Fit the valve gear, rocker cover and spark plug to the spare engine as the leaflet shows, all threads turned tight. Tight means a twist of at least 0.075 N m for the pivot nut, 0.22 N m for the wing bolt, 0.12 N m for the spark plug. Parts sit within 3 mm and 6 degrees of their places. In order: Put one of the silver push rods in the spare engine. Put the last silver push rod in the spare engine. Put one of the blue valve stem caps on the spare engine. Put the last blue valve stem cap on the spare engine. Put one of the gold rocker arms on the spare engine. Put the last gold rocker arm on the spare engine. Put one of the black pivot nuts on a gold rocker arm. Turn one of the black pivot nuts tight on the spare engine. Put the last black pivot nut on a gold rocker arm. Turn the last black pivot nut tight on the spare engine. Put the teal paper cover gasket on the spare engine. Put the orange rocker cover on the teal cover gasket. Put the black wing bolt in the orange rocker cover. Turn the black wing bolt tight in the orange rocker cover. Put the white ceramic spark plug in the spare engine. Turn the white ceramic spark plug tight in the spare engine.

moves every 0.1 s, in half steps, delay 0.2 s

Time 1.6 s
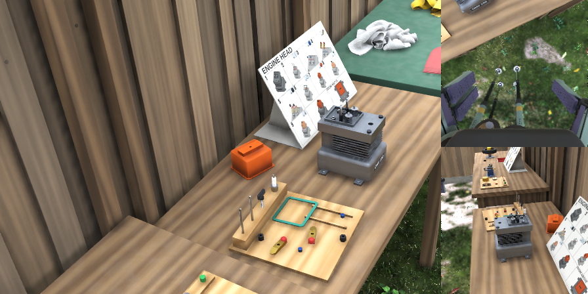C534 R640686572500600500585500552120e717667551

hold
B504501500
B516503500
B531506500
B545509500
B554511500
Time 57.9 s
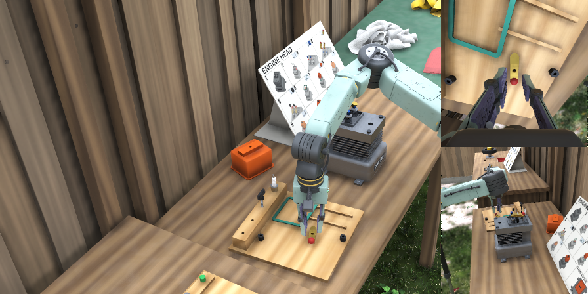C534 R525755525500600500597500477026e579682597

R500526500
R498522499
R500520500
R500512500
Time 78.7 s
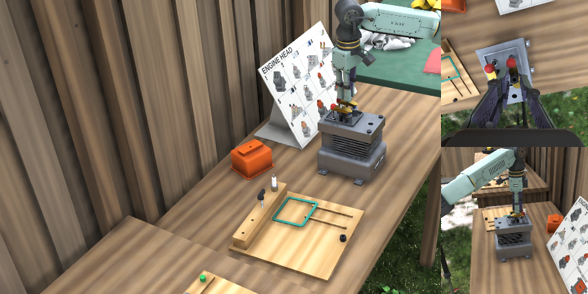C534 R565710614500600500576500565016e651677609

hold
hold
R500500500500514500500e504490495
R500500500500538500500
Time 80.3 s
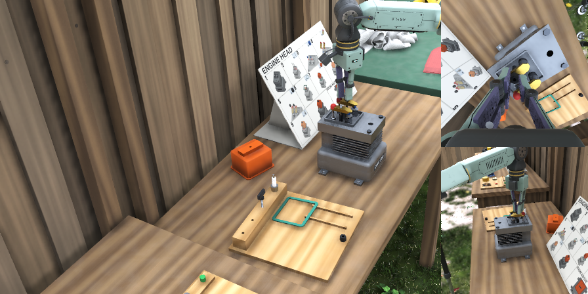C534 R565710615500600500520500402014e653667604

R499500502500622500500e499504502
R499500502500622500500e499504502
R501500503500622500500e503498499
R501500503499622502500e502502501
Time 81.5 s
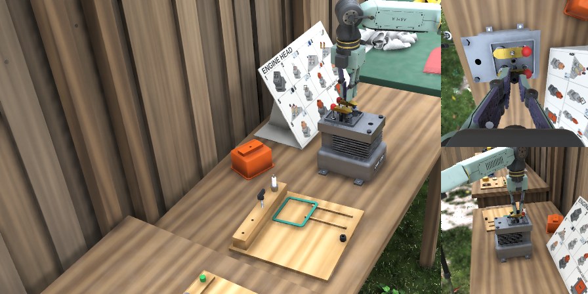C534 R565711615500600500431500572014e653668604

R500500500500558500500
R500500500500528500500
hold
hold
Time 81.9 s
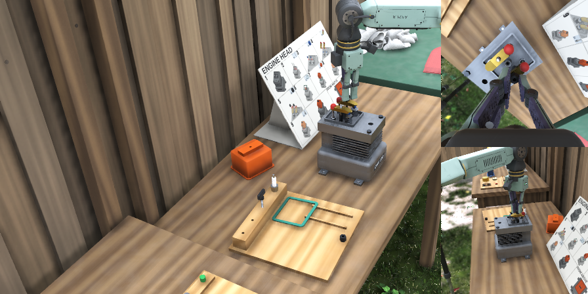C534 R566711615500600500479500598014e654662601

R500500500500498500510
R500500500500498500506
hold
hold
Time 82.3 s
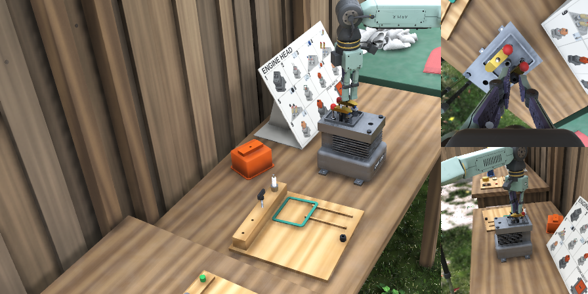C534 R566711615500600500480500598017e654662600

R500500500500496500500
R500500500500474500500
R500500500500448500500e497528518
R497500501500416500500
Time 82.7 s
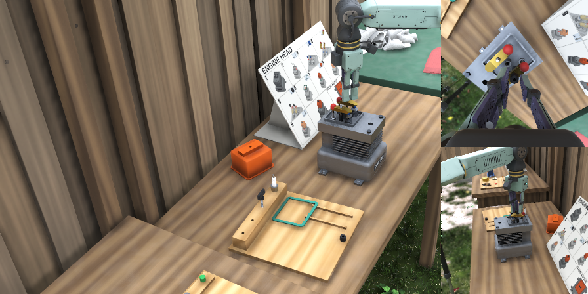C534 R566711615500600500477500597020e654662601

R497502501500394500500
R498502499500382500500
R499500497500378500500
R498500499500376500500
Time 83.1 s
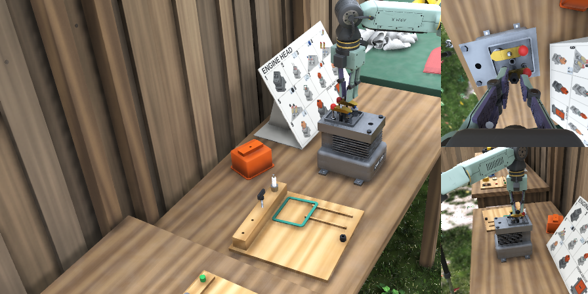C534 R565711615500600500425500566020e653669605

R498500499500378500500e495518509
R500500500500378500500e501494496
R503500499502380501500e501498498
R500500500502378501500e503500499
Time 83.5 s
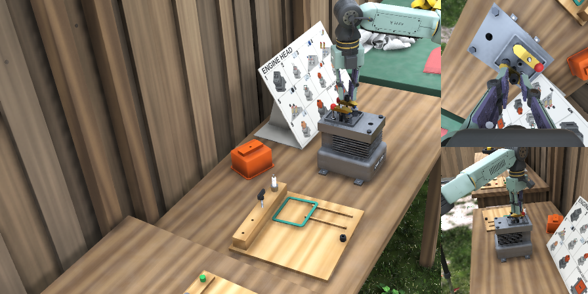C534 R565711615500600500401500484020e651676608

R500500500500378500500e499506504
R500500500500378500500e500498500
R500500500500380500500e499504502
R500500500500378500500e501494496
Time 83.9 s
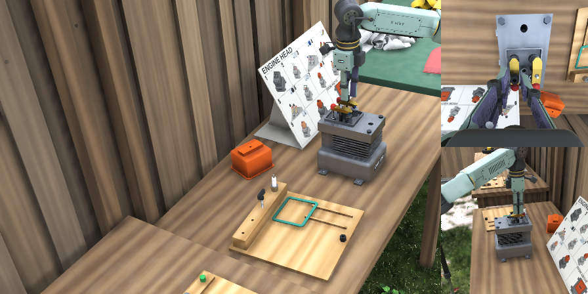C534 R565711615500600500448500414020e651676608

R500500500500380500500e499504502
R500500500500378500500e503498499
R500500500500380500500e500500500
R500500500500380500500e501496498
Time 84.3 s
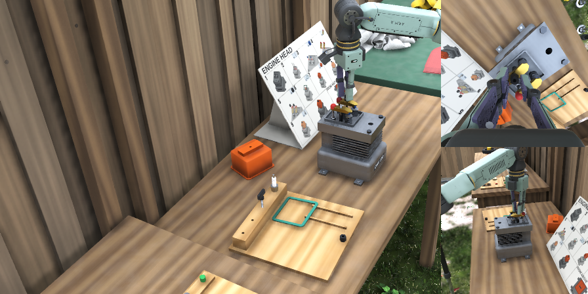C534 R565711615500600500532500405020e651676608

R500500500500380500500e497502501
R500500500500378500500e500500500
R500500500500376500500e501496498
R501500498500380500500e503498499
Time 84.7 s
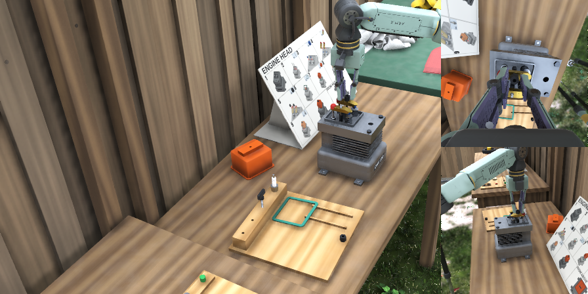C534 R565711615500600500593500463020e651676608

R503500499500382500500e503500499
R503500499500402500500e505498498
R502500501500424500500
R500500500500460500500
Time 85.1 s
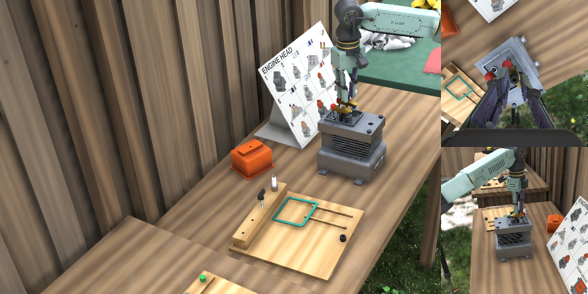C534 R565711614500600500589500545020e651676608

R498500499500484500500
R500500500
hold
R500500500500502500480
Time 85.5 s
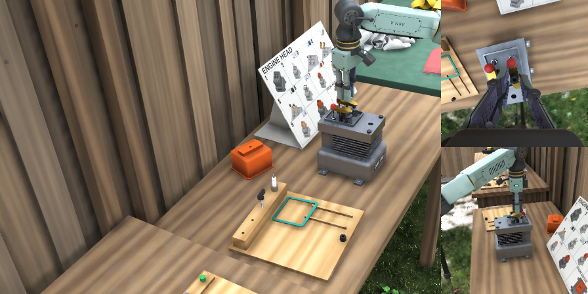C534 R565711614500600500575500567020e651677608

hold
hold
hold
hold
hold
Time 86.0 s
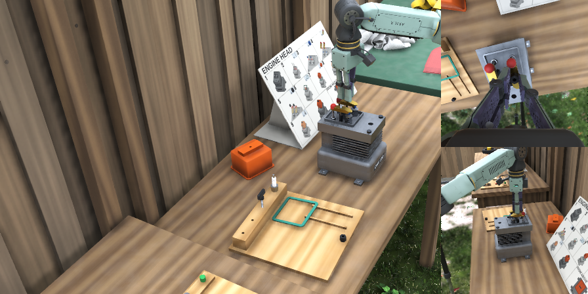C534 R565711614500600500575500566014e651677608

R500500500500504500500
R500500500500526500500
R500500500500554500500
R498500499500584500500
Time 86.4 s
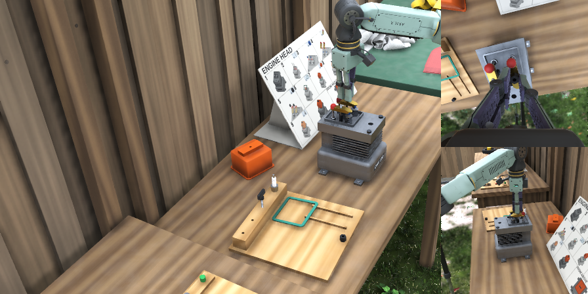C534 R565711614500600500576500565014e651677608

R498500499500606500500e509452478
R498500499500618500500
R498500499500622500500e502476488
R498500499500622500500e497506503
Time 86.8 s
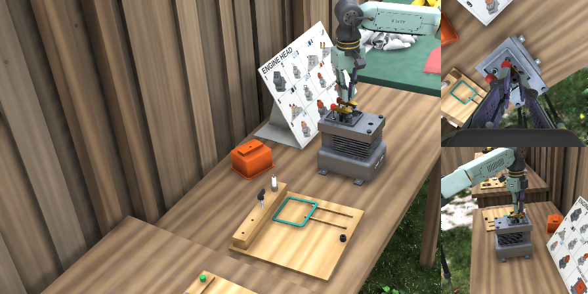C534 R565711614500600499599500517014e653670605

R497500501500622500500e497504501
R497500501500622500500e497502501
R497500501500622500500e498498499
R499500502500620500500e499500502
